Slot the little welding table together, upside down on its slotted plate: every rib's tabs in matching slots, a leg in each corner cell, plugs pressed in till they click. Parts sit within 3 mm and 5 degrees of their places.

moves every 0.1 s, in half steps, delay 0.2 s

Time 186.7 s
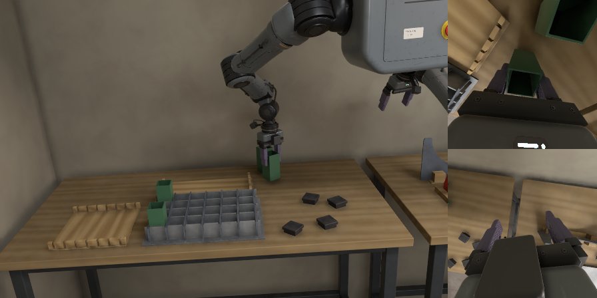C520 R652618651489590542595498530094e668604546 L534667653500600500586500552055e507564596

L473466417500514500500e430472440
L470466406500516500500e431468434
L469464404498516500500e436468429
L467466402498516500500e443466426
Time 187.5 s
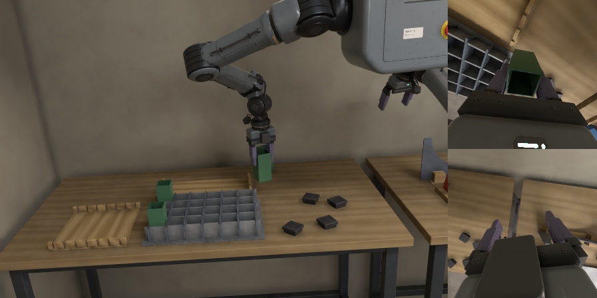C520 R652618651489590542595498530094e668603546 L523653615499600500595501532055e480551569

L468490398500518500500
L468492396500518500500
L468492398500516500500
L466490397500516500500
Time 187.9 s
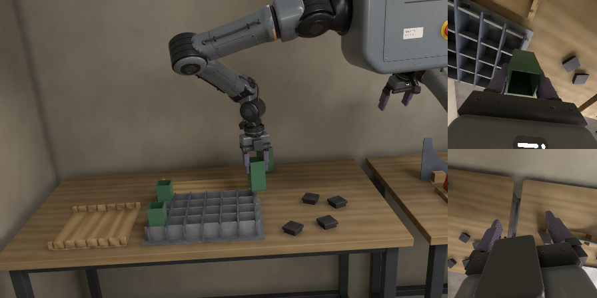C520 R652618651489590542595498530094e668603546 L516651592500600500598500518055e473542550

L468490398498518500500
L470492406498518500500
L474496419500516500500
L479508440500510500500
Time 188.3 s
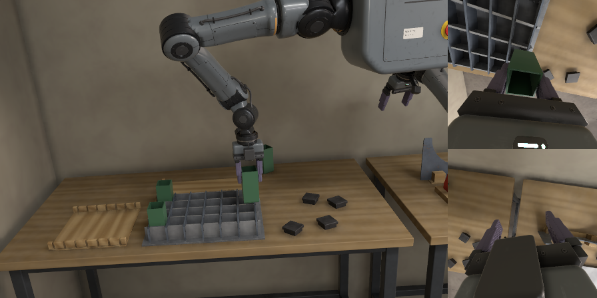C520 R652618651489590542595498530094e668603546 L509650570500600499600500505055e470529534

L486518461
L493520483
L499516494
L500508500
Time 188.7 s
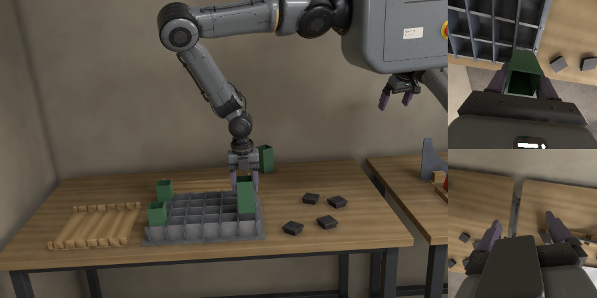C520 R652618651489590542595498530094e668604546 L505653558500600500600500499055e470522527

L500502500
hold
hold
hold
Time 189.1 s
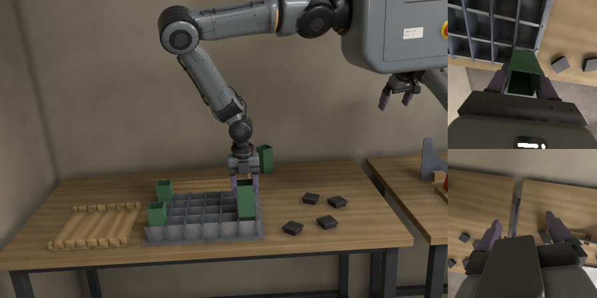C520 R652618651489590542595498530094e668604546 L505655558500600500600500499055e470524528

L498502500
L498508500500502502500
L500510498
L502510500
L500514500
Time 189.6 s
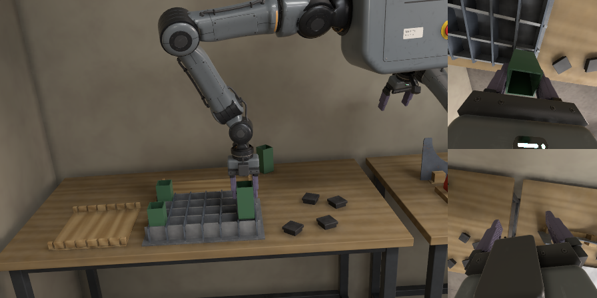C520 R652618651489590542595498530094e668604546 L505657558499600499600501498055e470525529

L498520500
L498526500
L500528500
L500528500
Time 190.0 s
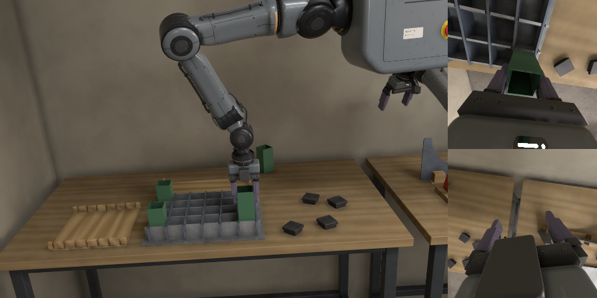C520 R652618651489590542595498530094e668604546 L505661558499600499600501498055e470528530

L500526500
L500524502
L498520500
L500510500
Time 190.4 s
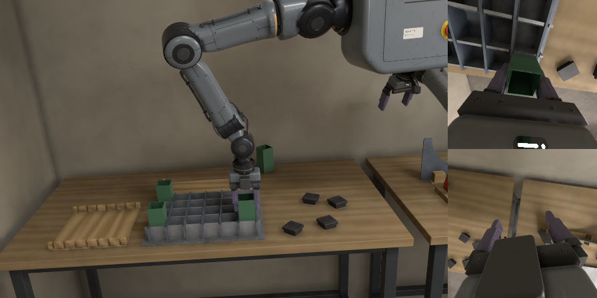C520 R652618651489590542595498530094e668604546 L505668558499600499600501498055e471534533

hold
hold
hold
L500496500500500500500
hold
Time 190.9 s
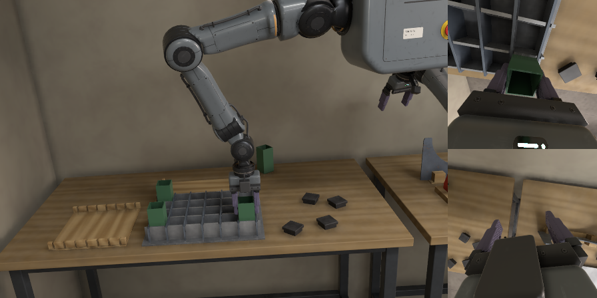C520 R652618651489590542595498530094e668603546 L505670558500600499600500498055e471536534

hold
hold
L500500500500500500519
hold
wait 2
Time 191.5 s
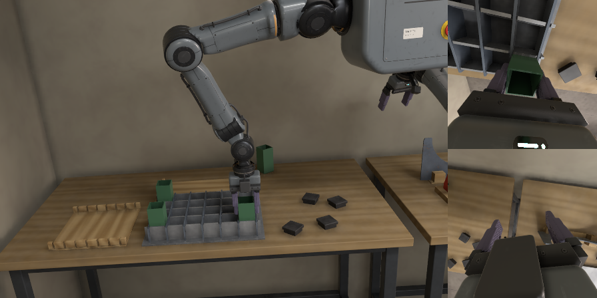C520 R652618651489590542595498530094e668604546 L505670558500600499600500498055e471536534

hold
hold
hold
L500492500
L500480500
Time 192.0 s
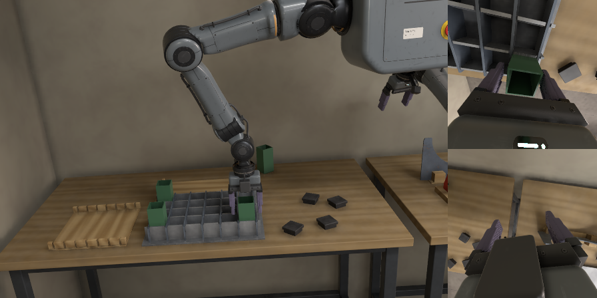C520 R652618651489590542595498530094e668604546 L505670558500600499600500498074e471536534

L498464502
L500448502
L503444521500496500500
L509448546500494500500
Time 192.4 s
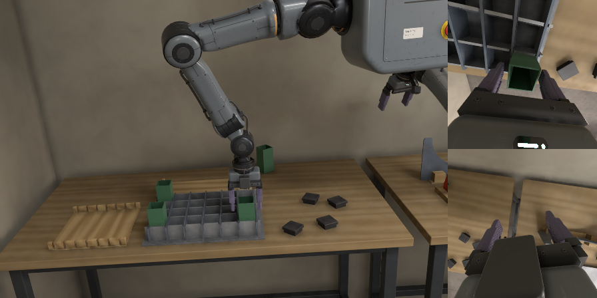C520 R652618651489590542595498530094e668604546 L505665558500600499600500498074e471532532

L517464574500490500500
L522484593500488500500
L525494601500486500500
L524496603500486500500
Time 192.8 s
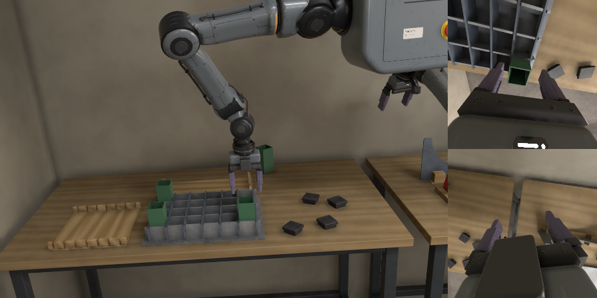C520 R651618651489590542595498530094e668604546 L507654567500600500600500503074e470528532

L522498603498486500500
L522498603498486500500
L525496601500488500500e520540576
L525496599500488502500
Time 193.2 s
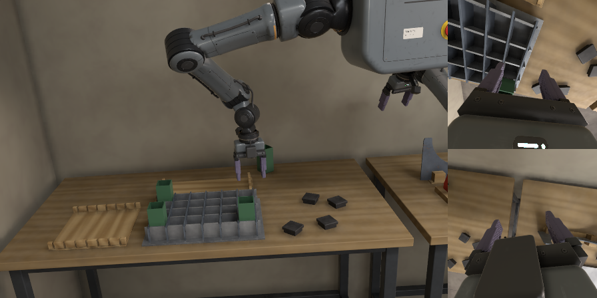C520 R652618651489590542595498530094e668604546 L512654590500600499599500513074e472540545

L522496603500486502500
L522496603500486500500
L523496601502486500500
L523496601502486500500
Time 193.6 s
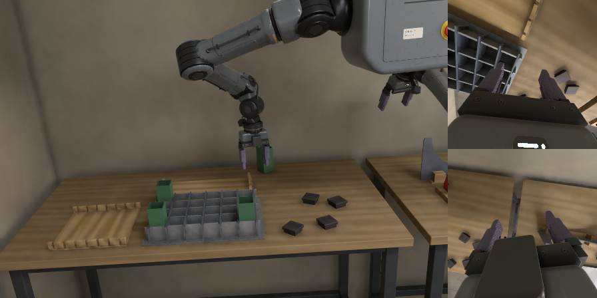C520 R652618651489590542595498530094e668604546 L517653612500600499597501523074e477549562

L525496601500488500500
L525496601500488500500
L523496601500486500500
L523496601502486502500
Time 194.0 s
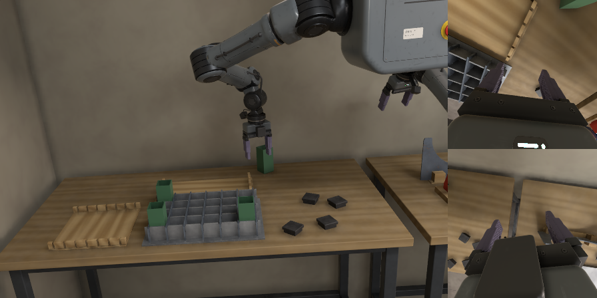C520 R652618651489590542595498530094e668604546 L522652635500600499594500533074e486554578

L523496601502486502500
L523496601502486500500
L522496595500488500500
L517498584500488500500
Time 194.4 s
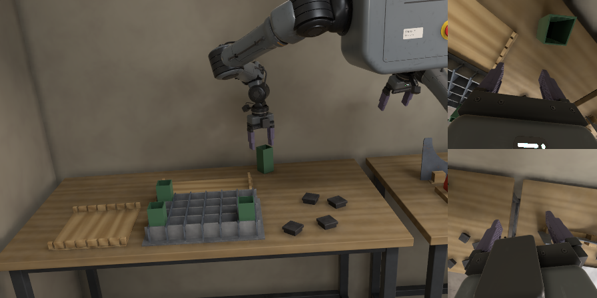C520 R652618651489590542595498530094e668604546 L527651657500600499590501543074e500556596

L514504567502490500500
L509512548502494502500
L506514529
L502514512
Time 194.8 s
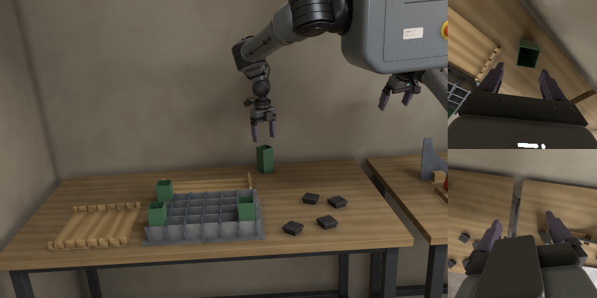C520 R652618651489590542595498530094e668604546 L531651676501600500586500551074e518554610

L498512500
L498508498
hold
L500502502
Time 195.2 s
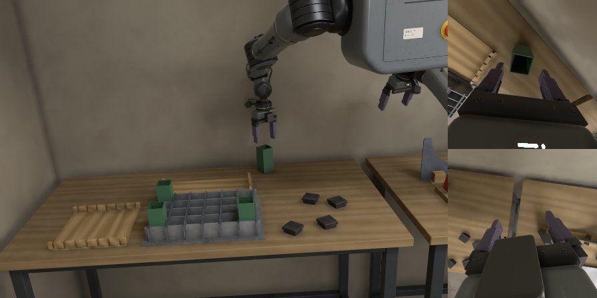C520 R652618651489590542595498530094e668604546 L531654680500600500586501552074e527554614

hold
L500500500
hold
L498508498
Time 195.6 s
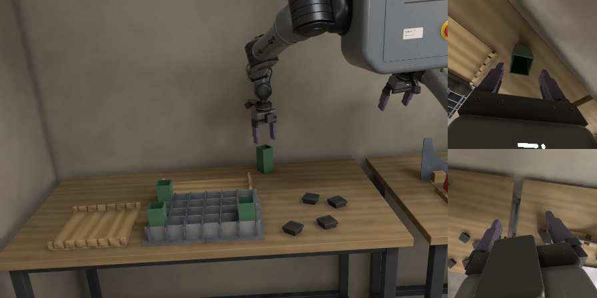C520 R652618651489590542595498530094e668604546 L531654680499600500585501552074e527554614

L496522497
L498526498500502500500
L500524500
L498522500
